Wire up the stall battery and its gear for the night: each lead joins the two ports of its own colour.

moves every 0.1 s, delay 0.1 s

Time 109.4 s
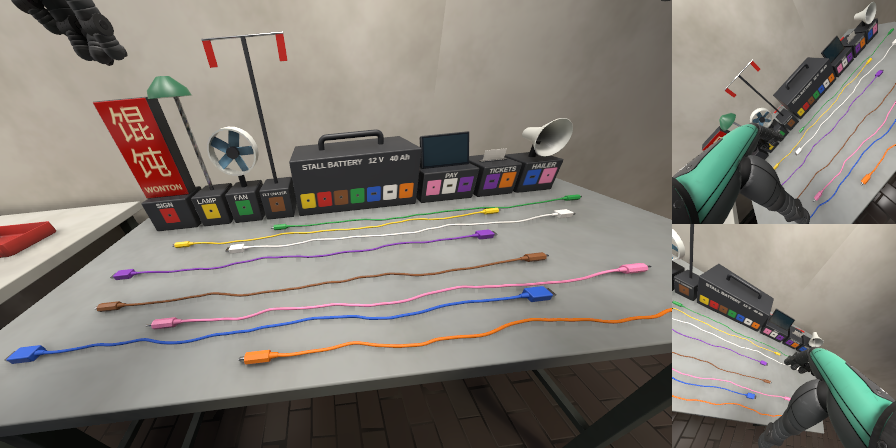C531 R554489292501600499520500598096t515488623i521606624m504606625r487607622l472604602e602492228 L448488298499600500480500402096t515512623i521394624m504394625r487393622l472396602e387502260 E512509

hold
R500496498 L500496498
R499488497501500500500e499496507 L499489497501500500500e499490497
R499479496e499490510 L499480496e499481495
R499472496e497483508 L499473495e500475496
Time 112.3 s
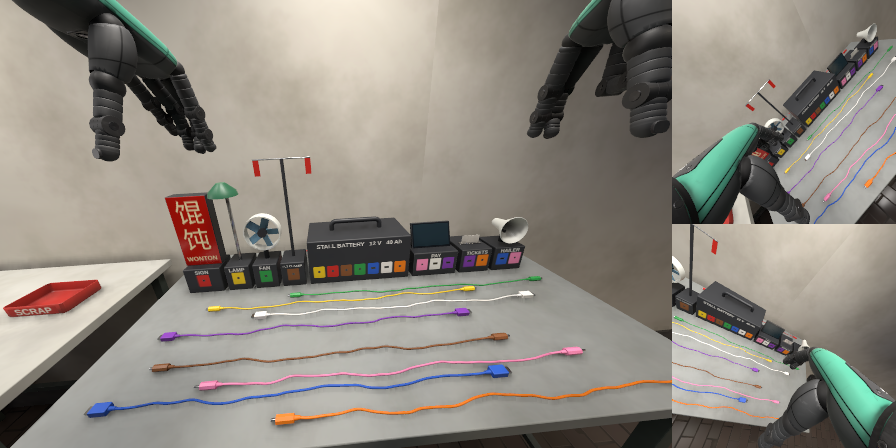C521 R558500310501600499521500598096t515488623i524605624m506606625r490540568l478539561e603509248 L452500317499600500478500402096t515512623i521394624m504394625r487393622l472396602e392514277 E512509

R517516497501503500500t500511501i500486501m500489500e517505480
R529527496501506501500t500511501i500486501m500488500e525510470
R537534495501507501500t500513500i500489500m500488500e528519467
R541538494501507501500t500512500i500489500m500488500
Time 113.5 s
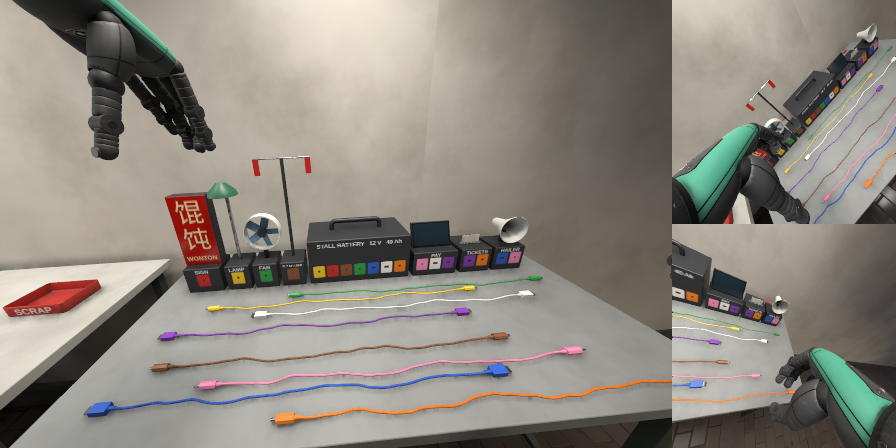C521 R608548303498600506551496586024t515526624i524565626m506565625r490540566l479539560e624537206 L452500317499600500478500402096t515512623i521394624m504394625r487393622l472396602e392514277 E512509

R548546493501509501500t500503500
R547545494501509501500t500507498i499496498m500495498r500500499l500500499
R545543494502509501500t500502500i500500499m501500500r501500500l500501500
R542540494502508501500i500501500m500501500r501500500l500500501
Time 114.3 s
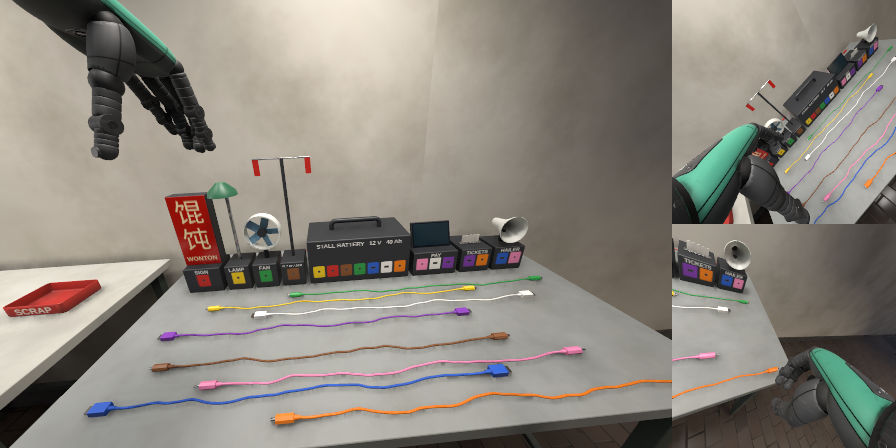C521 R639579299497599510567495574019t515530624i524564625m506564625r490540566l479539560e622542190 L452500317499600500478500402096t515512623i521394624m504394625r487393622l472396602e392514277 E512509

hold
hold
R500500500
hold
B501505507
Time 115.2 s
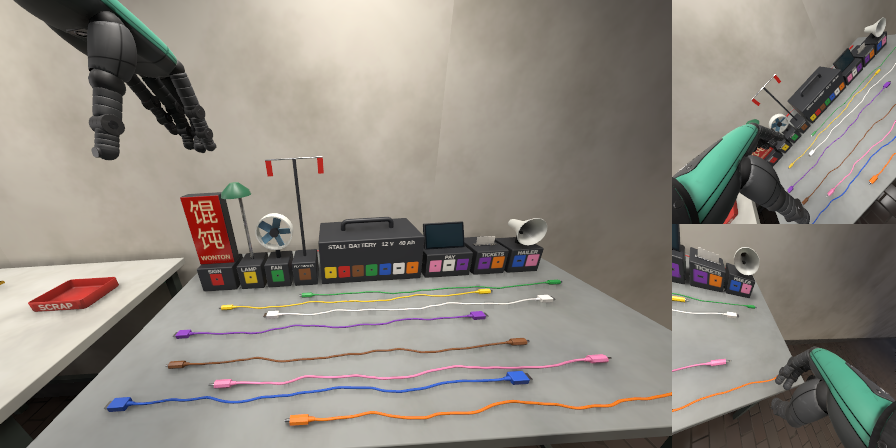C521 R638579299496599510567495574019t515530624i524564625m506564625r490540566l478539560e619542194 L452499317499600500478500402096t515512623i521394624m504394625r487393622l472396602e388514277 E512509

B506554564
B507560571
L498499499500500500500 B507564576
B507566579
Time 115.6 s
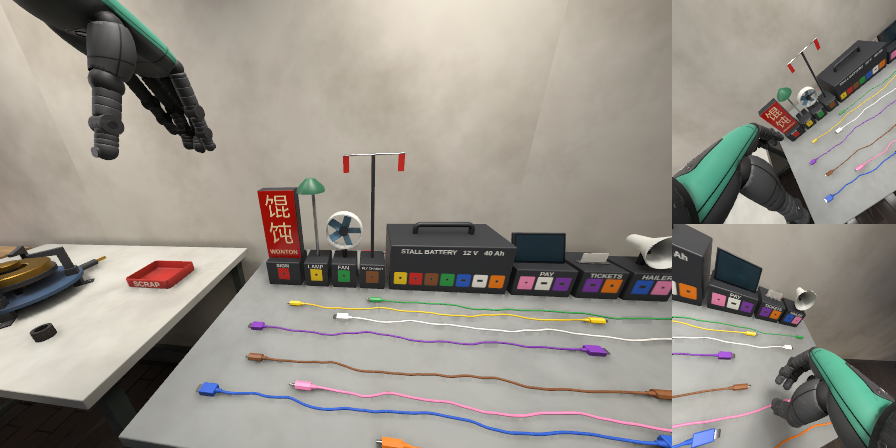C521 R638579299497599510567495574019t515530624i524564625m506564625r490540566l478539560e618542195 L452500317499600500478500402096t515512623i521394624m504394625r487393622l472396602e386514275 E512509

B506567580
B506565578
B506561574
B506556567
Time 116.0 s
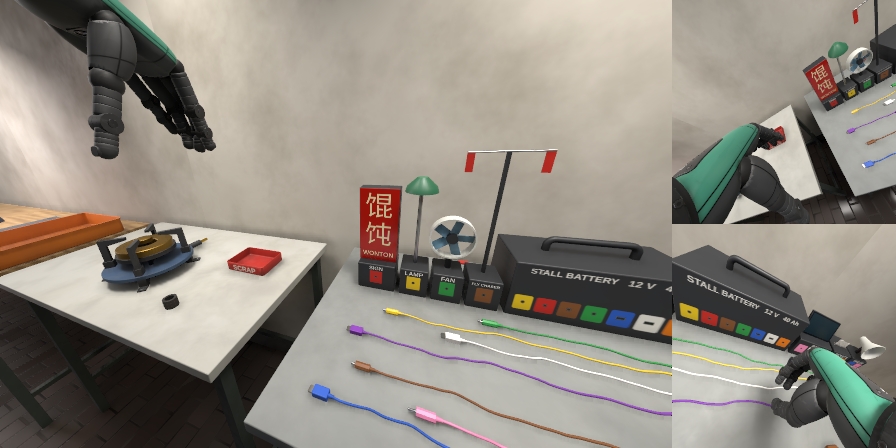C521 R639578299497599510567495574019t515530624i524564625m506564625r490540566l478539560e620542194 L452500317499600500478500402096t515512623i521394624m504394625r487393622l472396602e388514275 E512509

L502499498 B506549558
B505540548
B504529536
B503518523
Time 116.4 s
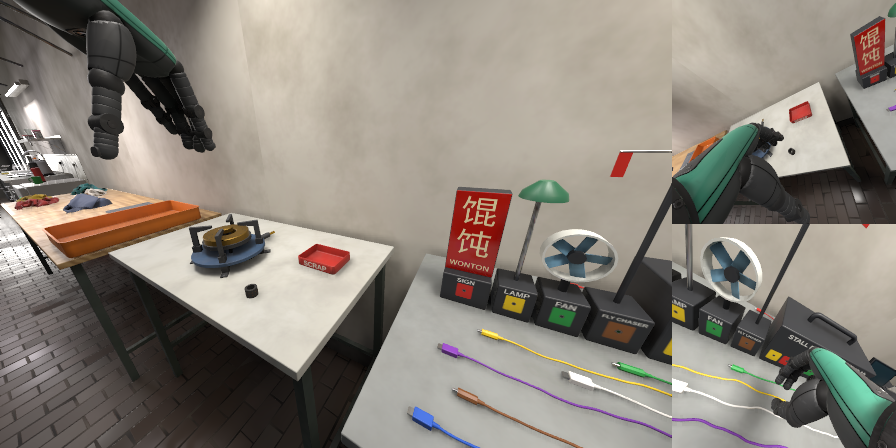C521 R639578299497600510567495574019t515530624i524564625m506564625r490540566l478539560e622542192 L452500317500600500478500402096t515512623i521394624m504394625r487393622l472396602e391514276 E512509

B502508510
hold
hold
hold
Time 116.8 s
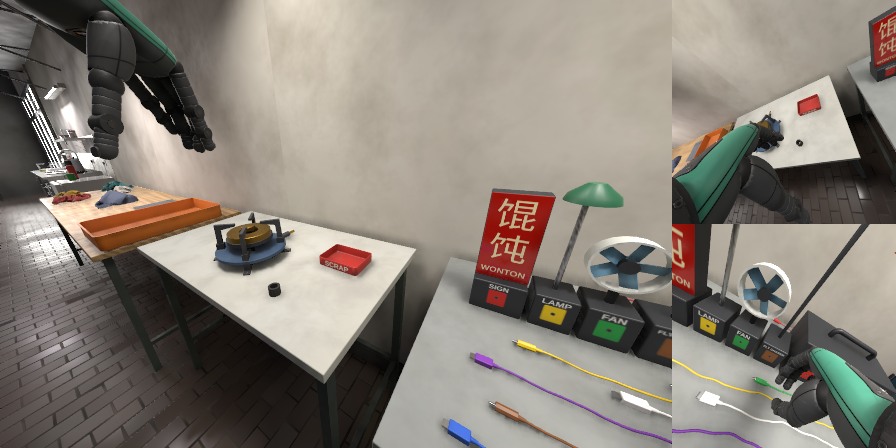C521 R639579299497599510567495574019t515530624i524564625m506564625r490540566l478539560e622542190 L452500317499600500478500402096t515512623i521394624m504394625r487393622l472396602e392514277 E512509

hold
hold
hold
hold
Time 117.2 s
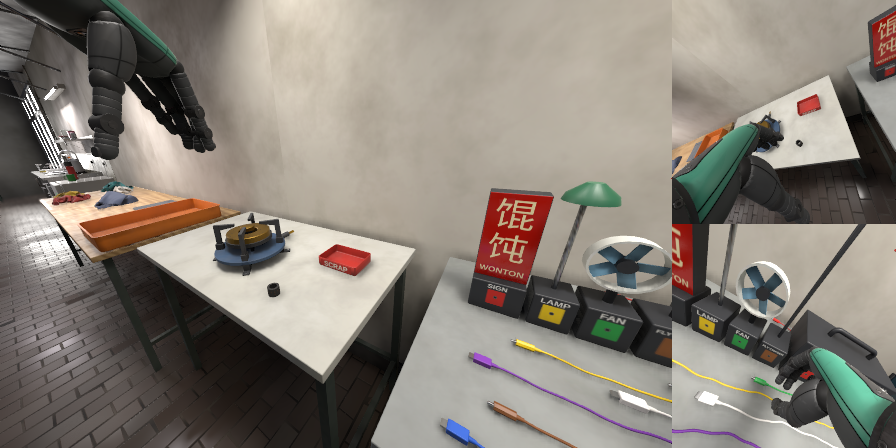C521 R639578299497599510567495574019t515530624i524564625m506564625r490540566l478539560e622542190 L452500317499600500478500402096t515512623i521394624m504394625r487393622l472396602e393514277 E512509

hold
hold
hold
E492506
E469525
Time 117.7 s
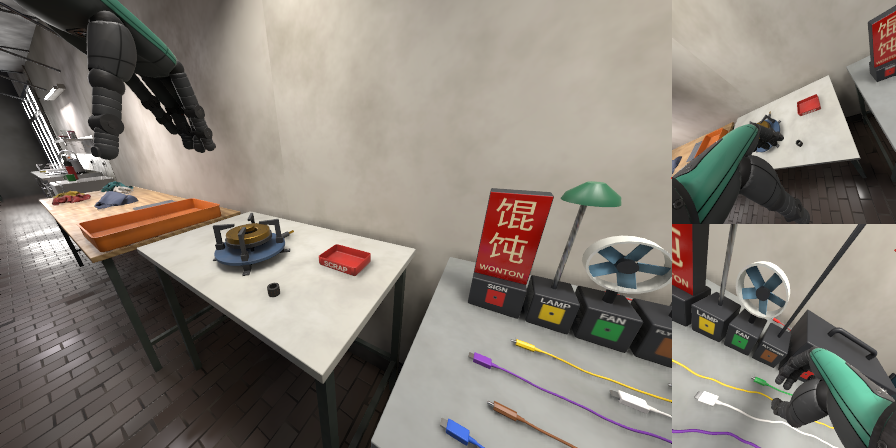C521 R638578299497599510567495574019t515530624i524564625m506564625r490540566l478539560e622542191 L452500317499600500479500402096t515512623i521394624m504394625r487393622l472396602e392514277 E512509

E435551
E401578
E377597
E370603
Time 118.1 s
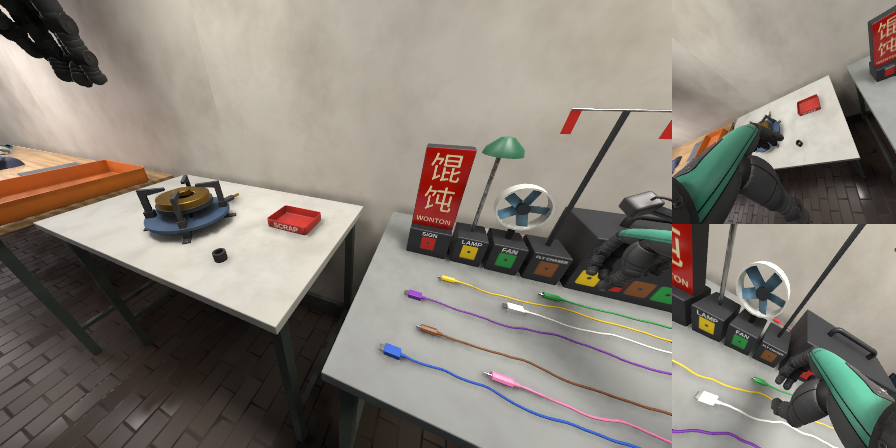C536 R607573342494599508539495592019t515530624i524564625m506564625r490540566l478539560e627537234 L425494299499600500512500401096t515512623i521394624m504394625r487393622l472396602e382508241 E493524

E380595
E406574
E442546
hold
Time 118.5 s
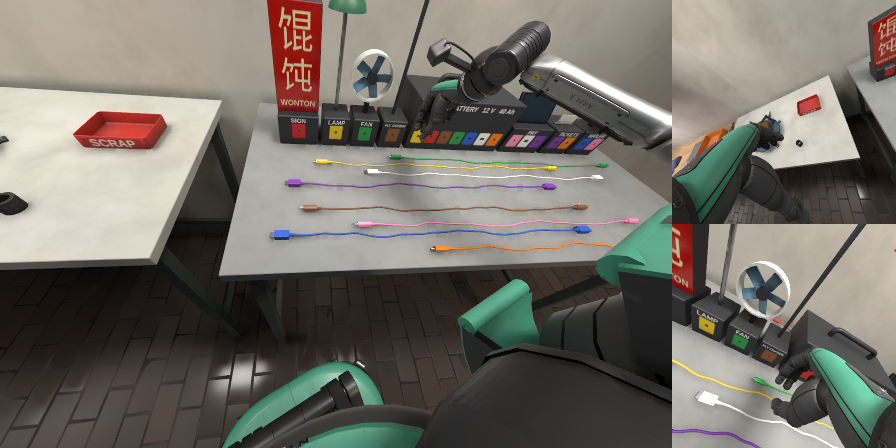C554 R548567381491599505497495600019t515530624i524564625m506564625r490540566l478539560e612531291 L401488265499600499552500415096t515512623i521394624m504394625r487393622l472396602e386502194 E468544

hold
hold
hold
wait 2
R500506505
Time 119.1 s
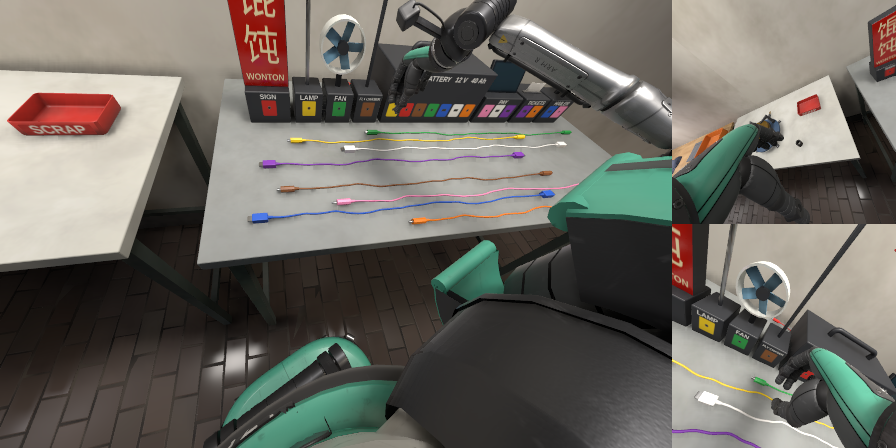C555 R543567383491599505493495600019t515530624i524564625m506564625r490540566l478539560e609530296 L400488262499600499555500417096t515512623i521394624m504394625r487393622l472396602e388502191 E466546

R499513510
R498521516
R498525520
R498528522
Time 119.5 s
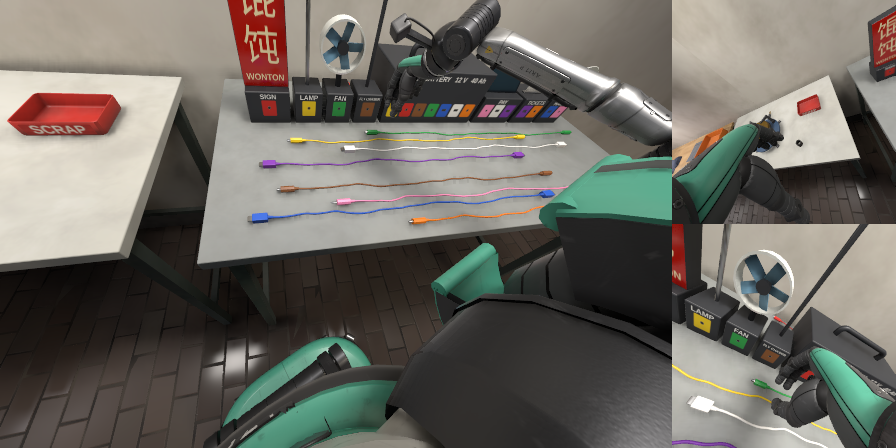C555 R542574389491599504493495600019t515530624i524564625m506564625r490540566l478539560e607531300 L400488262499600499555500417096t515512623i521394624m504394625r487393622l472396602e388502191 E466546

R498529522
R498525519
R499518514
R499509507
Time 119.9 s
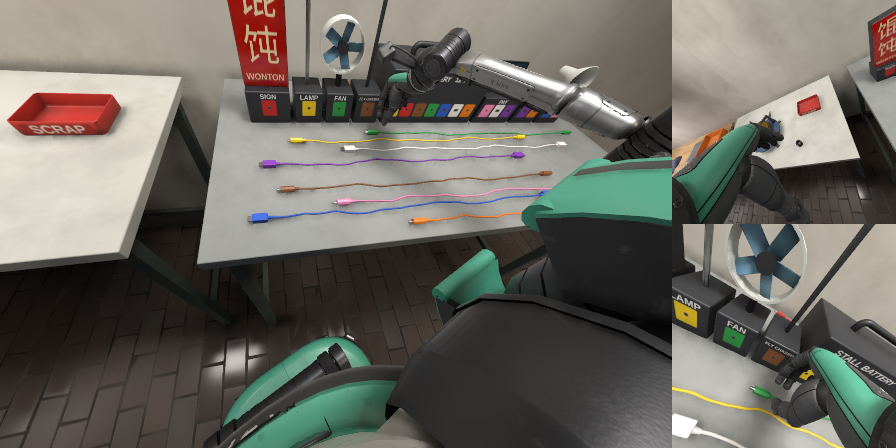C555 R542585397491599504493495600019t515530624i524564625m506564625r490540566l478539560e603531305 L400488262499600499555500417096t515512623i521394624m504394625r487393622l472396602e388502191 E466546

hold
hold
R501499500500501500500
hold
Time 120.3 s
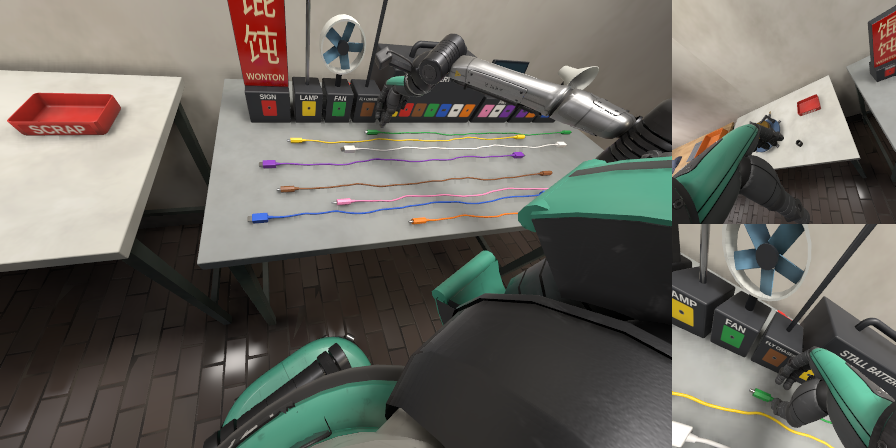C555 R541585398491599505493495600019t515530624i524564625m506564625r490540566l478539560e603532305 L400488262499600499555500417096t515512623i521394624m504394625r487393622l472396602e388502191 E466546

R500500500
hold
hold
R497512499500494500500
R495523499500490500500
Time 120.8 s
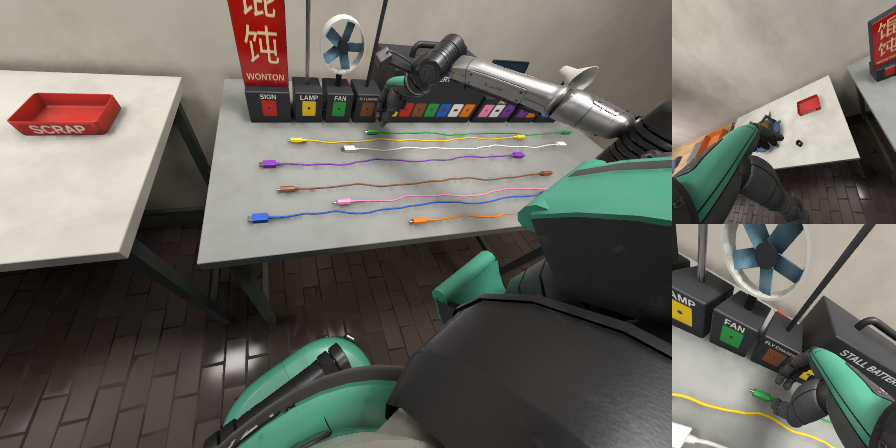C555 R541587398491599504491495599019t515530624i524564625m506564625r490540566l478539560e602532306 L400488262499600499555500417096t515512623i521394624m504394625r487393622l472396602e388502191 E466546

R496525500501492500500
R497518500501496500500
R498509500
hold
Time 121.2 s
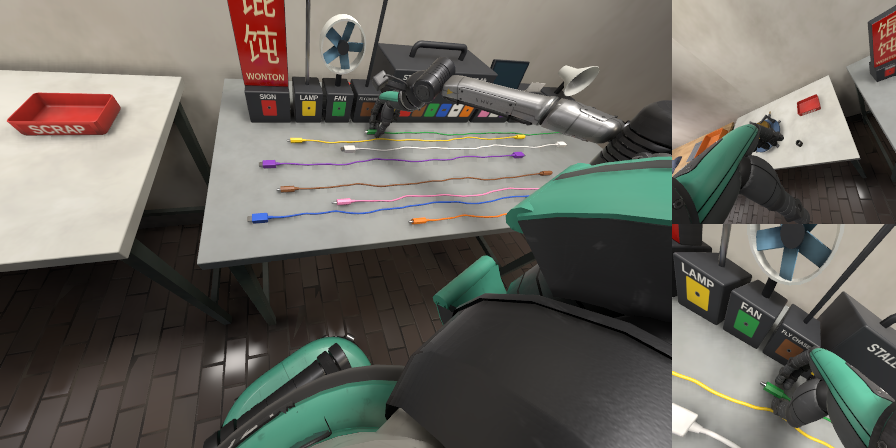C555 R540594398490599504483494598019t514530624i524564625m506564625r490540566l478539560e602533306 L400488262499600500555500417096t515512623i521394624m504394625r487393622l472396602e388502191 E466546

R500503500
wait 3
Rt501505500i500495500m500495500
hold
Ri500495500m500495500
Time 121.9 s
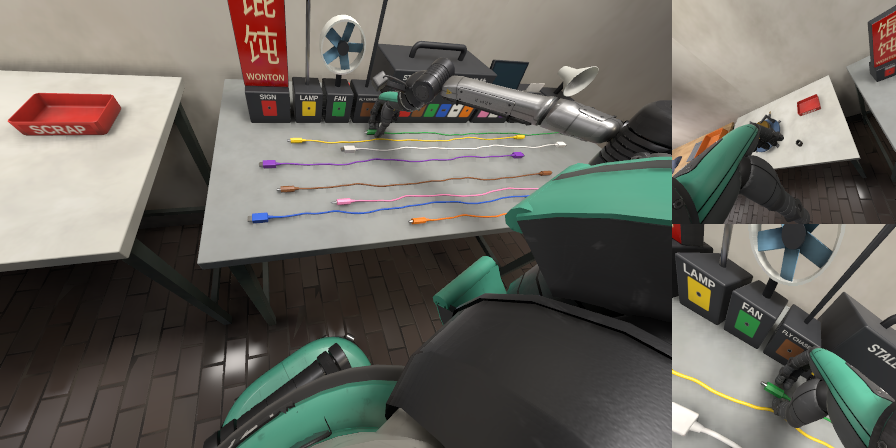C555 R540594398490599504483494598016t514531624i524561626m506562626r490540566l478539560e602533307 L400488262499600500555500417096t515512623i521394624m504394625r487393622l472396602e388502191 E466546

Rt501505500i500494500m500495500
Rt500501500i500498500m500495500
Ri500500499m500494500
Rt501507498i499496498m500498498l500500499
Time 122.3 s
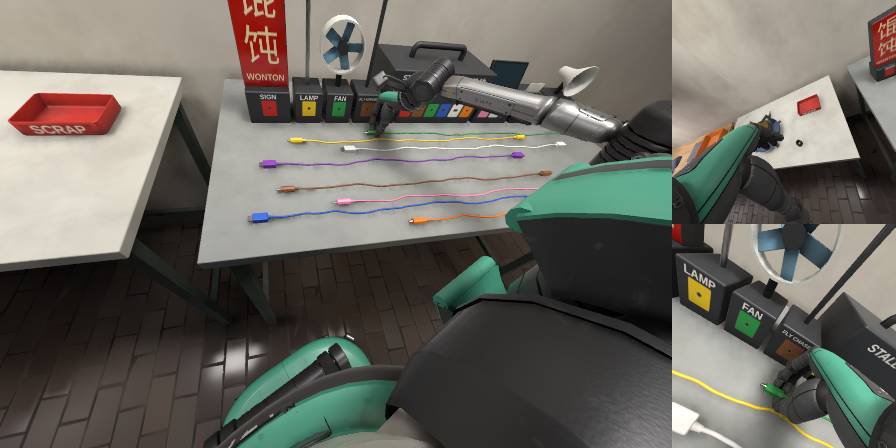C555 R539594398490599504483494598010t515532625i524558626m506557626r490540566l478539560e602533307 L400488262499600500555500417096t515512623i521394624m504394625r487393622l472396602e388502191 E466546

Rt502514496i499493498m500496497r500500497l501500497
Rt502521493i498490498m499494496
Rt502521493i498491497m499493496r500500497
Ri498490496m499492496r500500497l501500497
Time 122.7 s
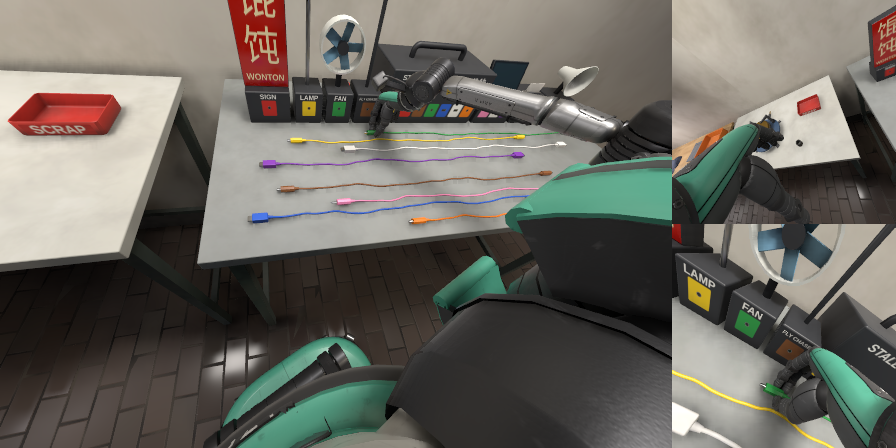C555 R539594398490599504483494598007t515535624i524557626m506556625r490540564l479539557e602533307 L400488262499600500555500417096t515512623i521394624m504394625r487393622l472396602e388502191 E466546

hold
Rr500500497
Rr500501497l500500498
hold
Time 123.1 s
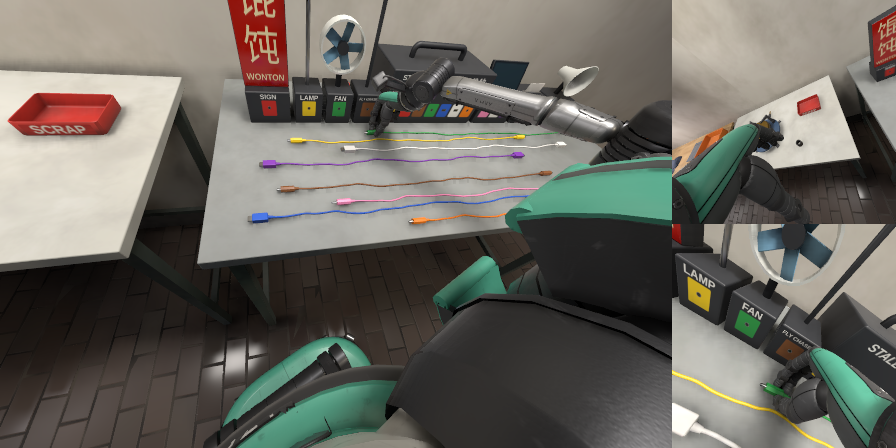C555 R539594398490599504483494598006t515535624i524557626m505556625r490540560l479539554e602533306 L400488262499600500555500417096t515512623i521394624m504394625r487393622l472396602e388502191 E466546

R499498498499505500500r500501497l500501498
R496489494498515501500
R492479490497524502500
R490473487497530502500r500501499l500501499
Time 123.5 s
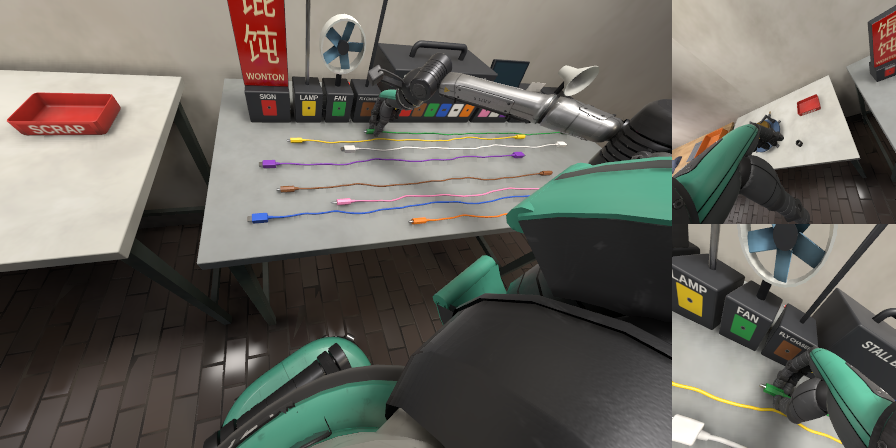C555 R538590395489599504501496600006t514535624i524557625m505556625r490541558l479540552e601532307 L400488262499600499555500417096t515512623i521394624m504394625r487393622l472396602e388502191 E466546

R488473484497532502500
R486476482496533502500
R484481479496533502500r500501499l500501499
R481485477496533502500e476496521
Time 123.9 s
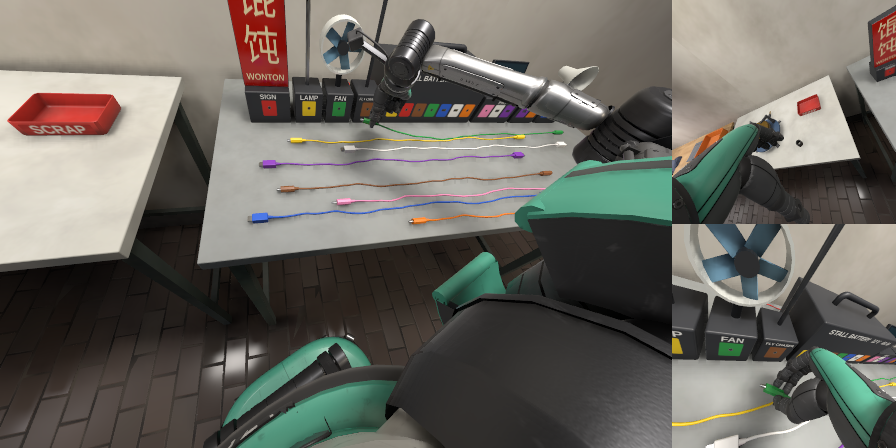C555 R532581388488599505546501589006t514535624i524557625m505556625r490542557l478541552e596532312 L400488262499600499555500417096t515512623i521394624m504394625r487393622l472396602e388502191 E466546

R479489474496533502500e474495521
R478492472496534502500
R479497472496534502500
R480500475496533502500
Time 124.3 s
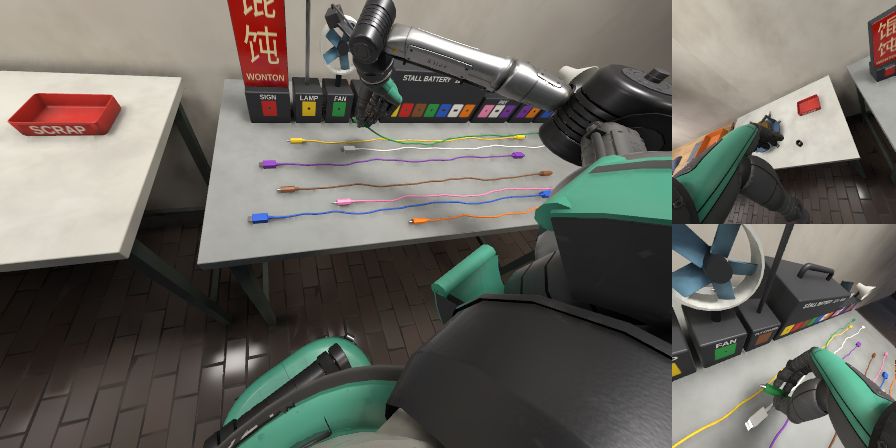C555 R524578378487599507582507557006t514535624i524557625m505556625r490542556l478542551e585531320 L400488262499600499555500417096t515512623i521394624m504394625r487393622l472396602e388502191 E466546

R483504482496533502500
R487510491495533502500e471500514
R491515501496529502500e473496512
R494518511497522501500e477495509
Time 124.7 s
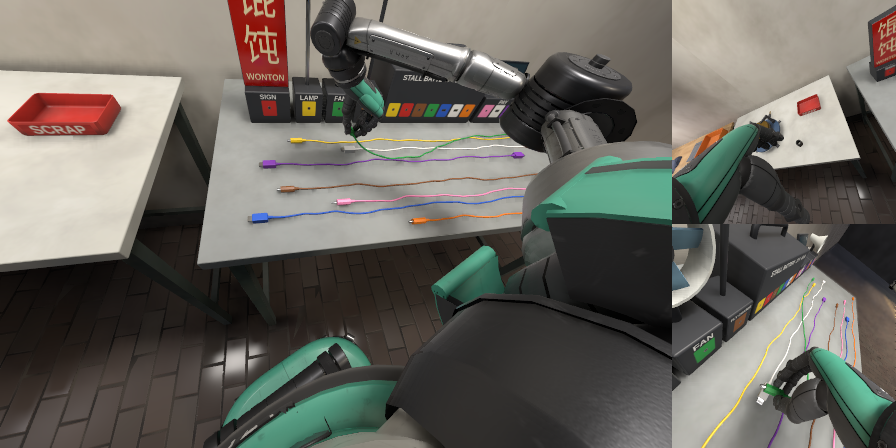C555 R518581373487599508598511515006t514535624i524557625m505556625r490542556l478542551e574531326 L400488262499600499555500417096t515512623i521394624m504394625r487393622l472396602e388502191 E466546

R497514513499514501500e483496506
R499506507
R500501501
hold
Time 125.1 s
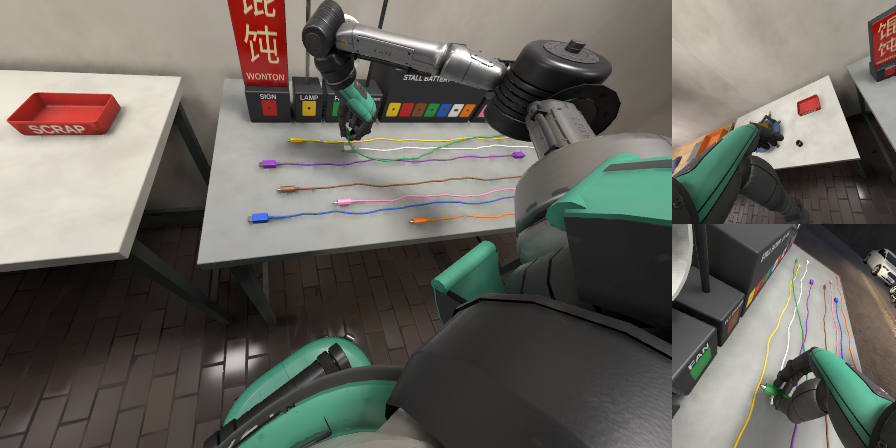C555 R517585377488599509599512503006t514535624i524557625m505556625r490542556l478542551e569530328 L400488262499600499555500417096t515512623i521394624m504394625r487393622l472396602e388502191 E466546

hold
hold
R498499511
R497499522
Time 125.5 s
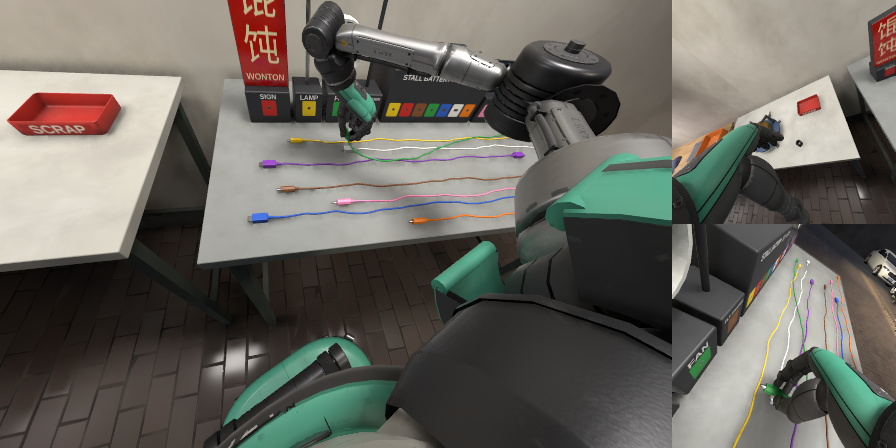C555 R517585378488599509599512503006t514535624i524557625m505556625r490542556l478542551e568530328 L400488262499600499555500417096t515512623i521394624m504394625r487393622l472396602e388502191 E466546

R495499527500499500500
R495500526
R495499526
R496499525501499500500
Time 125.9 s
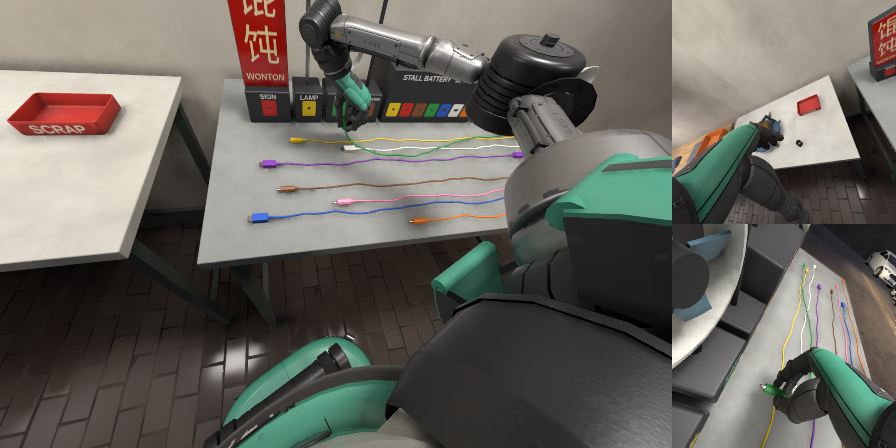C555 R515585389488599508599512504006t514535624i524557625m505556625r490542556l478542551e560530330 L400488262499600499555500417096t515512623i521394624m504394625r487393622l472396602e388502191 E466546

R496499522
R496499517
R497499512
R498499509
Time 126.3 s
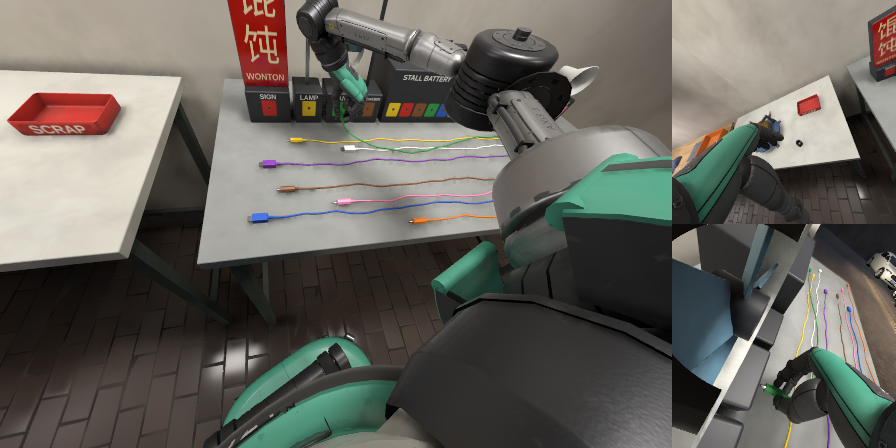C555 R513585397488599508599512505006t514535624i524557625m505556625r490542556l478542551e553530331 L400488262499600499555500417096t515512623i521394624m504394625r487393622l472396602e388502191 E466546

R499499506
R499498504
R499498504
R498499504
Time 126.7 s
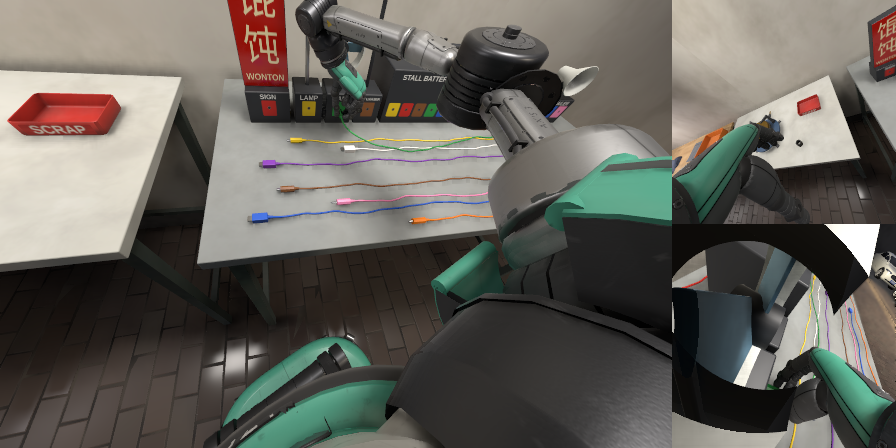C555 R513585399488599509599512505006t513535624i524557625m505556625r490542556l478542551e551530331 L400488262499600500555500417096t515512623i521394624m504394625r487393622l472396602e388502191 E466546

hold
R499500502
hold
hold
R498500504t504524490i497487495m500489494r499501499
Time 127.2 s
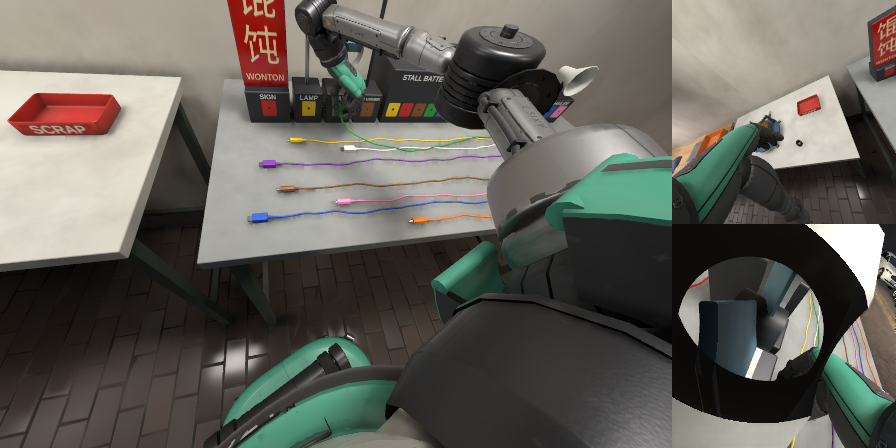C555 R513585399488599509599512505006t513535624i524557625m505556625r490542556l478542551e550530331 L400488262499600500555500417096t515512623i521394624m504394625r487393622l472396602e388502191 E466546

R497500506t504525490
R497500507
R496500508t505525490i497486495
R496501508
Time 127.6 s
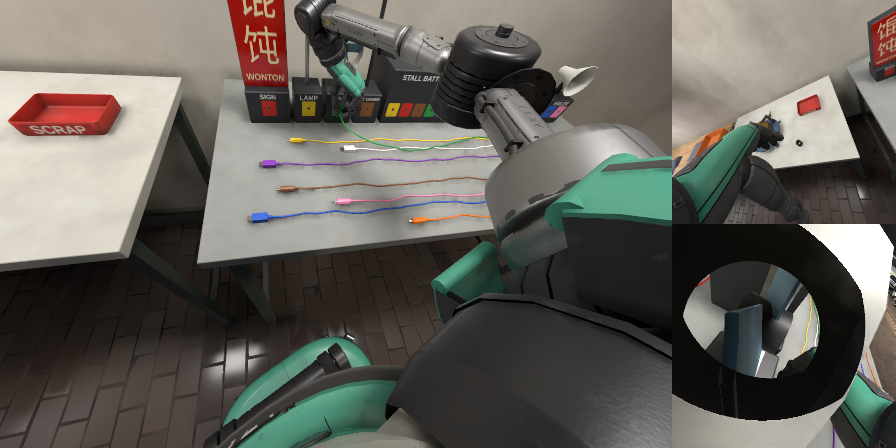C555 R512585401488599508599512505005t513536624i524557626m506556625r490543556l478542551e548530331 L400488262499600500555500417096t515512623i521394624m504394625r487393622l472396602e388502191 E466546

R496500508
hold
R496501507
hold
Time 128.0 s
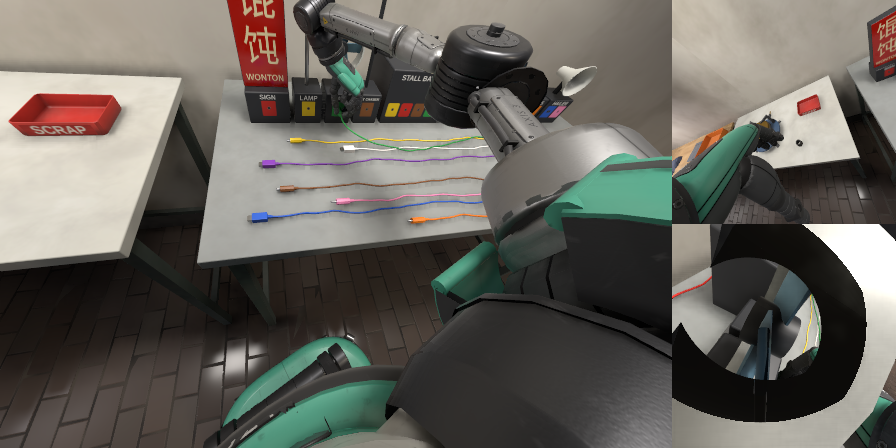C555 R512585402488599508599511504005t512537624i524557626m505558625r490543556l478542551e546530332 L400487262499600500555500417096t515512623i521394624m504394625r487393622l472396602e387502191 E466546

hold
R499501501501499501500t503512496i498492497m500493497
R501500497t501500500i500499500m500499500
R501500496t499499500i500501500m500501500
R500499496t499499500i500502500m500502500
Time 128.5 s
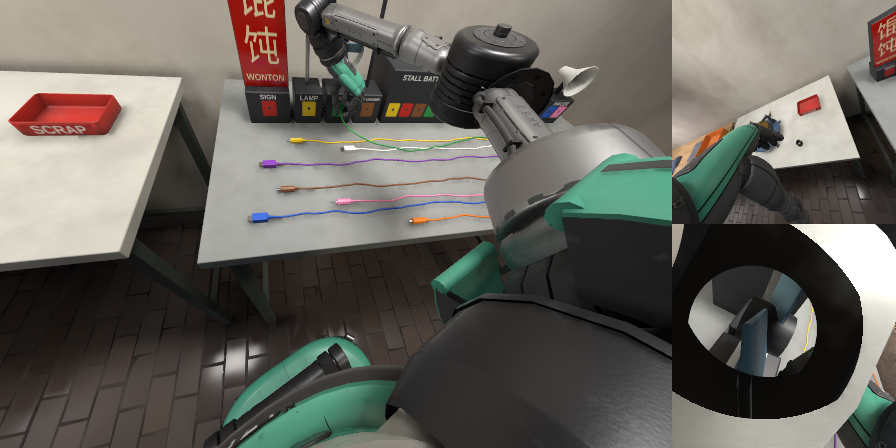C555 R513584400488599509599512505008t513535624i524558626m505558625r490543556l478542551e550529331 L400488262499600499555500417096t515512623i521394624m504394625r487393622l472396602e388502191 E466546

R500495496t499499500i500502500m500503500
R501489494t500498500i500502500m500503500
R501481486500497500500t501495500i499505499m500505500r500499504l501498502
R500477477501493500500t502496500i499504499m500503500l500499503
